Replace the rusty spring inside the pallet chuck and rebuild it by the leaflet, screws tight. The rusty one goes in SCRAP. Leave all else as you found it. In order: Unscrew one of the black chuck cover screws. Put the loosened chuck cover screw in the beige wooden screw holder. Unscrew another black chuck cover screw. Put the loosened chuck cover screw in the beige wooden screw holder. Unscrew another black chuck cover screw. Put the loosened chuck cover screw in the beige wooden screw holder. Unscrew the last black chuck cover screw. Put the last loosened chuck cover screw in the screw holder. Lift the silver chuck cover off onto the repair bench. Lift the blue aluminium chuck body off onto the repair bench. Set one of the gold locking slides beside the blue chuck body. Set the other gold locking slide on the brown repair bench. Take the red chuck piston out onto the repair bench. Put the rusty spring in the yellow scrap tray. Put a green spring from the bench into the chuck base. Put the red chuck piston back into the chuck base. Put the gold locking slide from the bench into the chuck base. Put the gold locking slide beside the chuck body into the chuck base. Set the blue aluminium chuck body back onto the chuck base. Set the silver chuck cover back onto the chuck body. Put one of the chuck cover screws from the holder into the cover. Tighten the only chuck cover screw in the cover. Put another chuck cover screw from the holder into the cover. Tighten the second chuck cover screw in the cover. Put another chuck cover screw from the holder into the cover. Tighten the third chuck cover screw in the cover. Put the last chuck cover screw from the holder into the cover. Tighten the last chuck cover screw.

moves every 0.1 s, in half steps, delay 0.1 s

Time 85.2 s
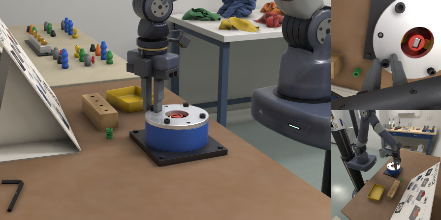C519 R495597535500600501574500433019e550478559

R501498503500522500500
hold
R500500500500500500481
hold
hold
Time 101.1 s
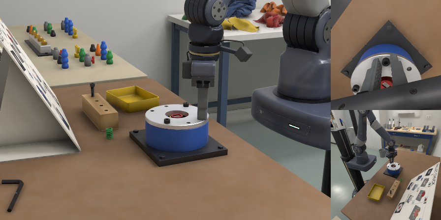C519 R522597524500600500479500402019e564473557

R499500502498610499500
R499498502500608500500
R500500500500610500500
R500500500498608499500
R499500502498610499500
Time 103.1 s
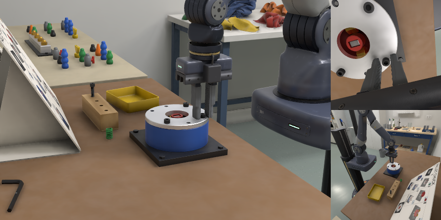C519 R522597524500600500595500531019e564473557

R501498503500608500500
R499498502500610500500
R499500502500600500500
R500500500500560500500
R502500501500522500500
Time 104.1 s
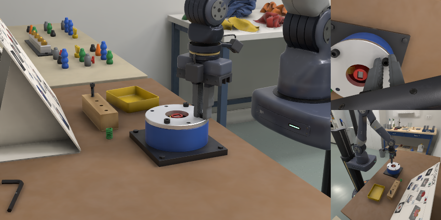C519 R522597524500600501577500436012e564473557

hold
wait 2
R501500503500452500500
R501500503500406500500
R499500502500392500500
R499500502500390500500
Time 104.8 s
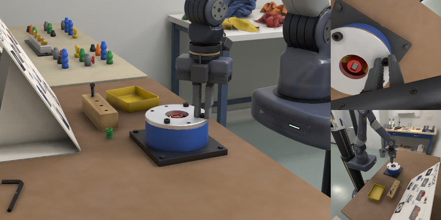C519 R522597524500600500594500467012e564473557

R499500502500392500500
R499500502500392500500
R499500502500390500500
R499500502499392502500
R499500502499390502500
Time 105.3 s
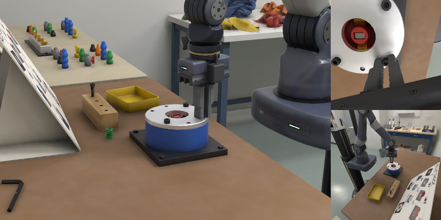C519 R522597524501600500569499572012e564473557

R499500502502390501500
R499500502502390501500
R499500502500392500500
R499500502500390500500
R499500502499390502500
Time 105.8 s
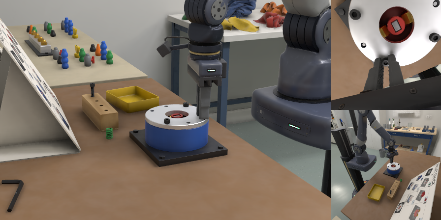C519 R522597524501600500472500596012e564473557

R499500502499392502500
R499500502502390501500
R499502502502390501500
R499502502500392500500
R500502500499392502500
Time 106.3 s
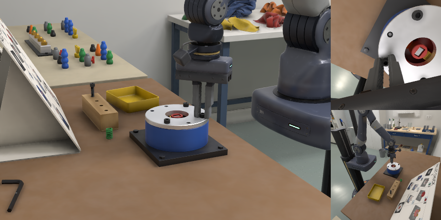C519 R522597524501600500406501534012e564473557

R500502500499390502500
R500502500500392500500
R499502502502392501500
R499502502499394502500
R499502502499392502500
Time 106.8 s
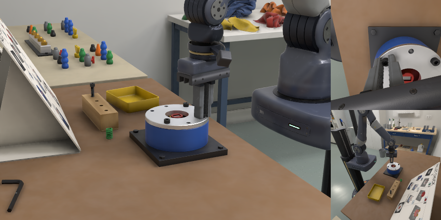C519 R522597524501600500431501428012e564473557

R500502500500392500500
R500502500502390501500
R499502502499392502500
R499502502499408502510
R499502502500484500507
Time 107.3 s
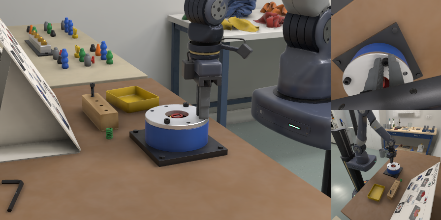C519 R522597524500600500525500403012e565473557

R502502501500566500500
R502500501500604500500
R501498503500610500500
R499498502498610499500
R500500500498610499500
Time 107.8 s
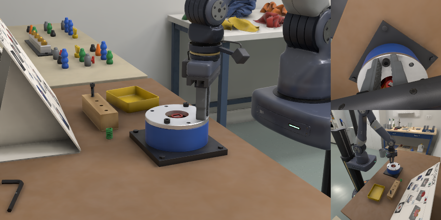C519 R522597524500600500459500409019e564473557

R500500500500608500500
R499500502500610500500
R501498503498610499500
R501498503498610499500
R500500500500608500500
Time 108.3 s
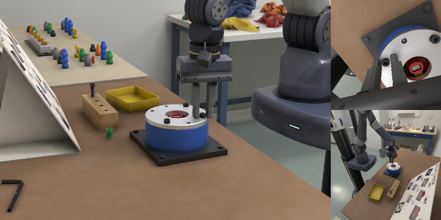C519 R522597524500600500401500490019e565473557

R500500500501608498500
R499500502499608497500
R501500503498610499500
R501500503500610500500
R502498501500608500500
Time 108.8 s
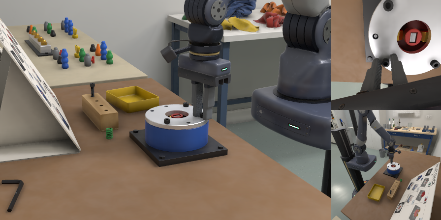C519 R522597524500600500441500581019e564473557

R500498500500608500500
R499500502498608499500
R499500502498610499500
R501498503500610500500
R502498501500608500500
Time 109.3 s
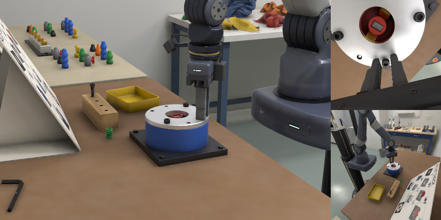C519 R522597524500600500540500592019e564473557

R500500500498610499500
R499500502498608499500
R499500502500610500500
R502498501500610500500
R502498501500608500500
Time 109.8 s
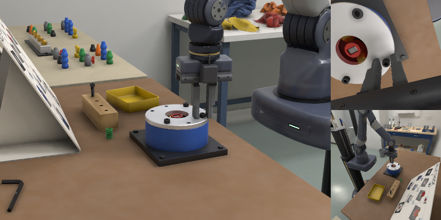C519 R522597524500600500598500522019e564473557

R499500502500608500500
R499500502498602499500
R499500502498564499500
R499498502500520500500
hold
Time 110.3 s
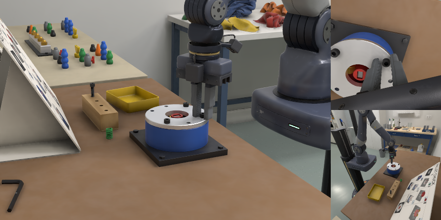C519 R522597524500600500577500437019e564473557

R502500501500500500481
R502500501
hold
hold
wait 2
R499500502500454500500
